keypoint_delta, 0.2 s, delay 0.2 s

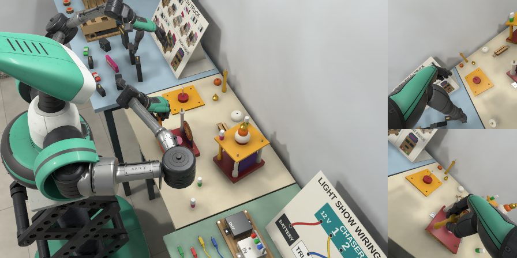R -130 1125 989, 4 100 3, 83 -5 55, 6, tips 15 34 124, 24 55 126, 7 55 125, -10 42 56, -22 42 51. L -170 964 1207, 0 100 0, -92 0 -39, 96, tips 15 12 123, 21 -106 124, 4 -106 125, -13 -107 122, -28 -104 102. Base. Camera 1265, 0 77 64, 100 0 0

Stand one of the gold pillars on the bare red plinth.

R504504500498500503488501497t501510497i497493497m499496498r500500500l500500500 L500500500 B500500500
